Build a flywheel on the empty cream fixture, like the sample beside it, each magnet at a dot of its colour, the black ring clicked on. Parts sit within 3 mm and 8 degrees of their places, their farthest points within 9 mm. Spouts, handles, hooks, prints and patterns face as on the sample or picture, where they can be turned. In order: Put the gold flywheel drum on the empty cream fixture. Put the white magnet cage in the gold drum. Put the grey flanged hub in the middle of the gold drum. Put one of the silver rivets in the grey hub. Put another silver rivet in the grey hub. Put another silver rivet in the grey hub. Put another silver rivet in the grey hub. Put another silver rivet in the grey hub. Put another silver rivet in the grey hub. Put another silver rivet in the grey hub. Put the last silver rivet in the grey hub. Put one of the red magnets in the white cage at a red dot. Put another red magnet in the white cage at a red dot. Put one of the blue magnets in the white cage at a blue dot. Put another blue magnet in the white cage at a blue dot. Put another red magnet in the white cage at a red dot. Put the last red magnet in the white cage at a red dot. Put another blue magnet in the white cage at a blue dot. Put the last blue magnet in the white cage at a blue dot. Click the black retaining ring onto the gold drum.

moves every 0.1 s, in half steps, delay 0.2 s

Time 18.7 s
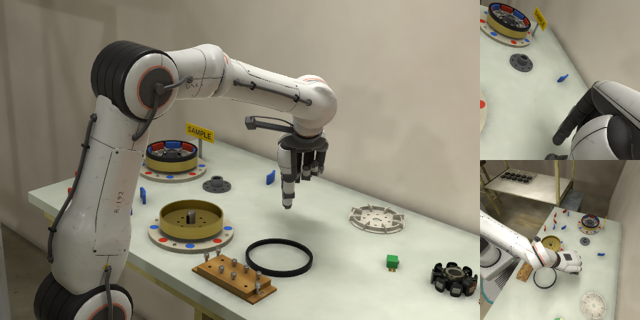C522 R535654578498600499507502600003t522548676i523582678m509562605r486557594l470555585e466563476

R575498509501524499500t500502500i500502500m500500499r500500501l500500501
R573498510501524499500m500500501r500500501
R575496509500526497500m500500502
R575496509500526497500
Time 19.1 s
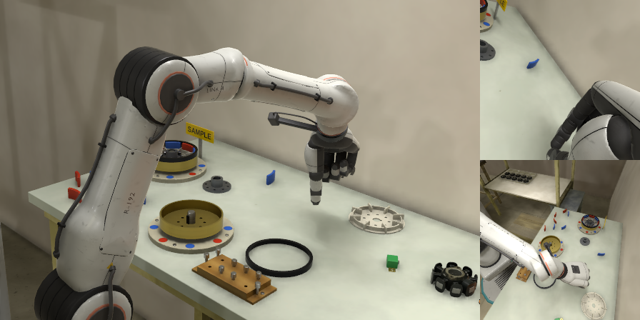C522 R554654580498600499527501596000t522553675i523578677m509562604r486557593l469555584e475567482

R575498509502524496500l501500500
R572500509502524496500
R573502510500524497500
R573504510500524497500
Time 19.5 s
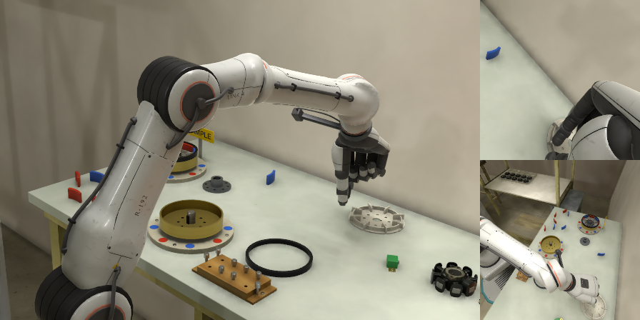C522 R568654582498600499542502591002t522549676i523583678m509562606r486557594l469555585e481571486

R572510509500524497500
R569516509503524497500
R559522507503520497500
R545526506500516497500
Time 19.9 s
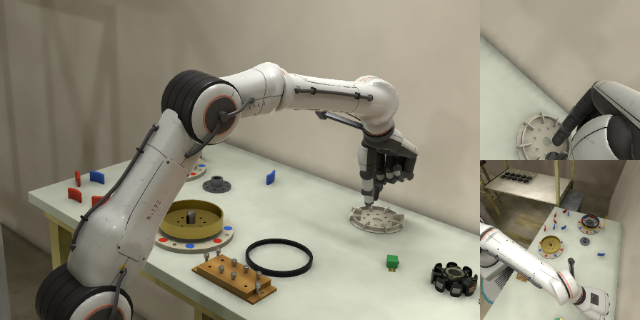C522 R584656585498600499558502581002t522549676i523583678m509562606r486557594l470555585e490577492

R531524505500510497500
R521522503500508497500
R513518499
R504512499
